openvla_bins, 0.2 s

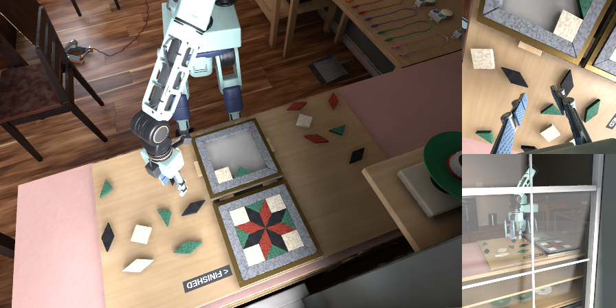R -181 96 878, 1 56 83, 84 45 -32, 59. Base. Camera 870, -4 -51 -86

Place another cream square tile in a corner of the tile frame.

106 154 113 126 116 110 110 128 128 128
